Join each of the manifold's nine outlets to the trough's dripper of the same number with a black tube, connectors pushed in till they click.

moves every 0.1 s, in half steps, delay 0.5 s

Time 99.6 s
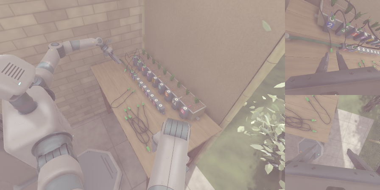C546 R518663299500600500558500419128e484590221 L441706544554583487560451436031e346640496

hold
hold
hold
L513514494509516508500
L524530490516528513500
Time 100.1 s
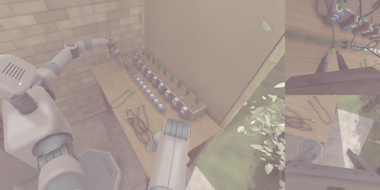C546 R518663299500600500558500419128e484591220 L445713544540589479566457439031e361641496

L537542489516528513500
L538544491510518510500
L529534495
L519524497502504500488
L509512498
hold
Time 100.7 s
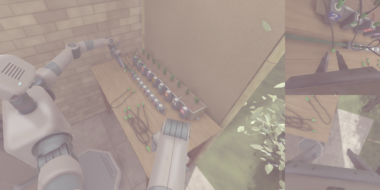C546 R517663299500600500558500419128e484590220 L447715544534592480562462432031e368642495

L502500498500500500500
L500498498500500500481
hold
hold
hold
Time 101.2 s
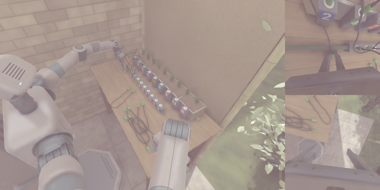C546 R518663299500600500558500419128e484591220 L452722543530593481559466427019e375645493

L496490497
L493480497
L487460495
L481438494
L474410489
L468386486
